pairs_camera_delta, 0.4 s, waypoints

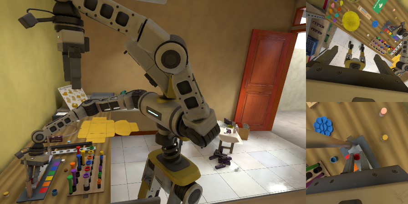R -587 377 829, -9 99 -8, -99 -9 6, 18. L -217 -58 457, -7 96 27, -55 -26 79, 110. Base. Camera 693, 7 -96 -27

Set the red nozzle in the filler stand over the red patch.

R: position x=+0 y=+6 z=+3 rotation rx=+0.3 ry=+0.0 rz=+0.1 grip=-6 | L: position x=+0 y=+0 z=+0 | base forward=+0 left=+0 turn_left=+0.0
